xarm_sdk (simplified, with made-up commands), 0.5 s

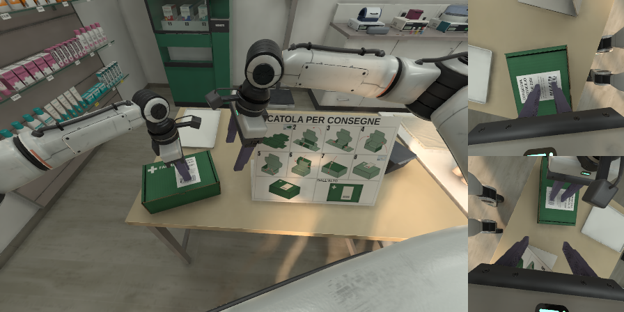R 472 -124 993, 17 15 -97, 99 -5 16, 90. L 520 31 893, 1 -9 -100, -100 -4 -1, 31. Base. Head -17 48. Camera 144 -23 1358, 64 -19 -74, -29 -96 0
right.set_servo_cartesian([472.3, -123.7, 992.6, 170.7, -9.1, 88.5])
right.set_gripper_position(600)
left.set_servo_cartesian([520.5, 30.9, 893.1, -179.6, -5.3, -87.9])
left.set_gripper_position(205)
base.move(0.0, 0.0, 0.0)
head.move(-16.9, 48.0)

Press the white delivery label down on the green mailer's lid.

right.set_servo_cartesian([473.4, -123.1, 990.1, 170.7, -9.0, 88.4])
left.set_servo_cartesian([520.2, 31.0, 888.2, -180.0, -5.3, -87.9])
base.move(0.1, 0.0, 0.0)
head.move(-16.8, 47.9)
